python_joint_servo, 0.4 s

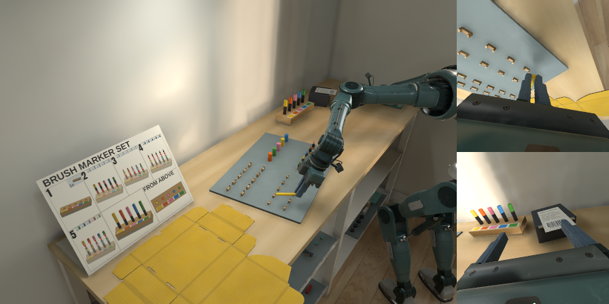R joints 80 -9 -115 47 -45 -16 -34, 654 210 108, 67 72 -18, 73 -68 0, 110. L joints 87 65 103 77 -70 -73 -75, -31 789 68, 12 35 -93, -95 32 0, 9. Torso joints 351. Base. Camera -836 1264 795, 82 -23 -53, -27 -96 0
right.servo_j([1.388, -0.166, -1.999, 0.816, -0.780, -0.282, -0.599])
right.gripper.move(0.110)
left.servo_j([1.517, 1.131, 1.801, 1.341, -1.218, -1.275, -1.318])
left.gripper.move(0.009)
torso.move(0.351)
base.move(0.000, 0.000, 0.000)

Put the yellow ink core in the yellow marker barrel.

left.servo_j([1.544, 0.966, 1.685, 1.403, -1.365, -1.334, -0.966])
left.gripper.move(0.000)
